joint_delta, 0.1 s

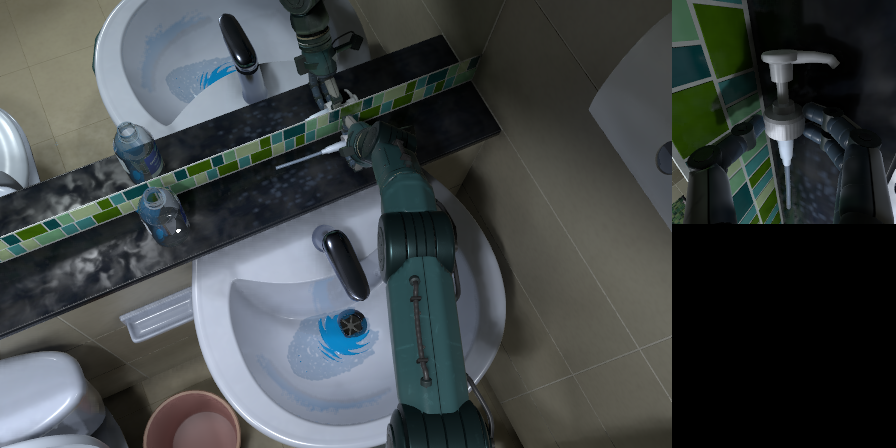R joints 58 8 84 44 25 24 140, 388 -613 876, 36 -39 -85, -58 62 -53, 30, tips 0 -22 122, 10 22 123, -10 22 123. Torso joints 772. Camera 263 -39 1947, 8 -36 -93, -94 -34 5

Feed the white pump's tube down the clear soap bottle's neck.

R492512457568527474465486t500511497i500493498m500493498
